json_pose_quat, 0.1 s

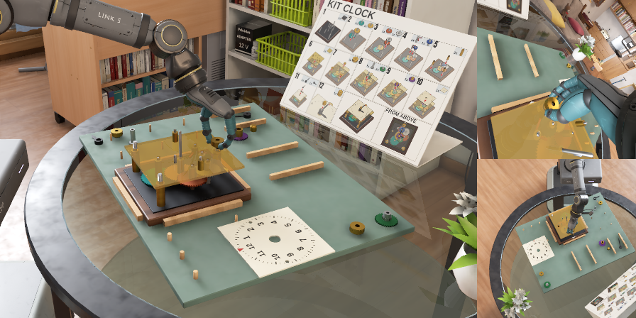R 612 -34 100, -1 2 -100, 83 -55 -2, 18, tips 12 24 104, 21 55 105, 4 54 105. Base. Camera 574 -1083 649, 7 87 -49, 100 -6 3
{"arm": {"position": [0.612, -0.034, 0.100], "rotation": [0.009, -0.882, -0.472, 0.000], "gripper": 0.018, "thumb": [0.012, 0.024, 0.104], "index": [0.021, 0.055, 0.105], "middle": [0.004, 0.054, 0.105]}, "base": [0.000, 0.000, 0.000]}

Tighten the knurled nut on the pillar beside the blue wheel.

{"arm": {"position": [0.614, -0.033, 0.101], "rotation": [-0.001, -0.981, -0.194, 0.000], "gripper": 0.003, "thumb": [0.016, 0.040, 0.099], "index": [0.019, 0.046, 0.102], "middle": [0.005, 0.046, 0.103]}}
